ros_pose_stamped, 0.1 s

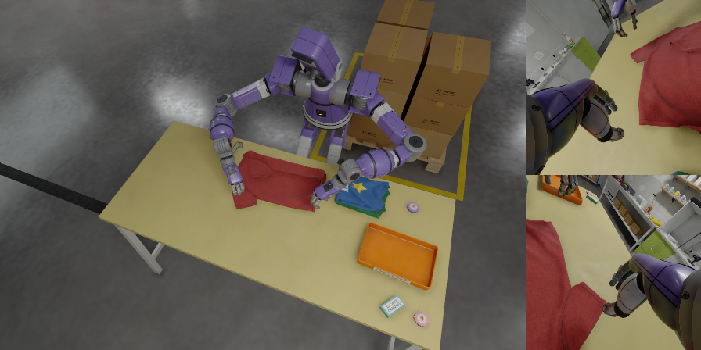R 570 -234 130, 0 0 -100, 71 71 0, 37, tips 15 21 124, 21 72 125, 4 73 125, -13 73 122. L 507 149 131, 0 0 -100, -65 76 0, 37, tips 15 -21 125, 21 -72 126, 4 -73 126, -13 -73 121. Base. Camera 1332 282 1432, -53 -27 -80, -38 92 -5
right_pose: {position: {x: 0.5700, y: -0.2344, z: 0.1299}, orientation: {x: 0.382, y: 0.924, z: -0.001, w: 0.002}}
right_gripper: {position: 0.0367}
right_thumb: {thumb_x: 0.0153, thumb_y: 0.0208, thumb_z: 0.1243}
right_index: {index_x: 0.0207, index_y: 0.0724, index_z: 0.1254}
right_middle: {middle_x: 0.0038, middle_y: 0.0725, middle_z: 0.1254}
right_ring: {ring_x: -0.0127, ring_y: 0.0729, ring_z: 0.1217}
left_pose: {position: {x: 0.5067, y: 0.1490, z: 0.1306}, orientation: {x: -0.347, y: 0.938, z: 0.002, w: 0.000}}
left_gripper: {position: 0.0370}
left_thumb: {thumb_x: 0.0151, thumb_y: -0.0206, thumb_z: 0.1246}
left_index: {index_x: 0.0212, index_y: -0.0722, index_z: 0.1256}
left_middle: {middle_x: 0.0044, middle_y: -0.0730, middle_z: 0.1255}
left_ring: {ring_x: -0.0129, ring_y: -0.0735, ring_z: 0.1211}
base: {forward: 0.0000, left: 0.0000, turn_left: 0.000}

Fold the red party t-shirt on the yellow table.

right_pose: {position: {x: 0.5765, y: -0.2341, z: 0.1190}, orientation: {x: 0.323, y: 0.946, z: -0.002, w: 0.002}}
right_gripper: {position: 0.0365}
right_thumb: {thumb_x: 0.0151, thumb_y: 0.0209, thumb_z: 0.1242}
right_index: {index_x: 0.0206, index_y: 0.0726, index_z: 0.1254}
right_middle: {middle_x: 0.0038, middle_y: 0.0724, middle_z: 0.1254}
right_ring: {ring_x: -0.0127, ring_y: 0.0728, ring_z: 0.1217}
left_pose: {position: {x: 0.5047, y: 0.1375, z: 0.1190}, orientation: {x: -0.280, y: 0.960, z: -0.001, w: 0.001}}
left_gripper: {position: 0.0373}
left_thumb: {thumb_x: 0.0148, thumb_y: -0.0208, thumb_z: 0.1246}
left_index: {index_x: 0.0212, index_y: -0.0721, index_z: 0.1257}
left_middle: {middle_x: 0.0044, middle_y: -0.0730, middle_z: 0.1256}
left_ring: {ring_x: -0.0130, ring_y: -0.0734, ring_z: 0.1211}
base: {forward: -0.0002, left: -0.0002, turn_left: 0.000}
